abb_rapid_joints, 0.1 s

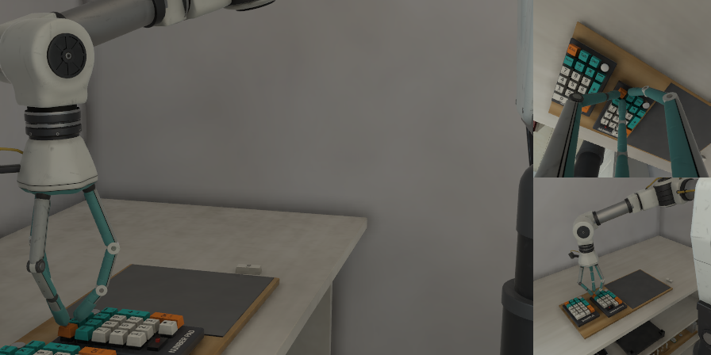R joints 82 14 -103 71 -93 75 -27, 541 41 59, -3 -1 -100, -8 -100 1, 15, tips 0 -11 199, 17 10 200, -10 6 199. Torso joints 396. Base. Camera 138 891 399, 20 -96 -20, -98 -20 1
MoveAbsJ [81.6,13.6,-102.6,70.9,-93.0,74.7,-27.0], vmax, fine, tool0;
g_MoveTo 15.3;
Set_thumb [0.0,-10.7,199.0];
Set_index [17.2,9.7,199.6];
Set_middle [-9.9,6.1,199.2];
Set_torso [395.6];
Set_base [0.0,0.0,0.0];

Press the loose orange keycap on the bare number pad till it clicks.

MoveAbsJ [81.5,14.5,-103.0,73.5,-95.1,72.6,-24.7], vmax, fine, tool0;
g_MoveTo 11.0;
Set_thumb [0.0,-6.7,199.0];
Set_index [17.4,9.7,199.5];
Set_middle [-7.8,4.7,199.2];
Set_base [0.1,-0.1,0.0];
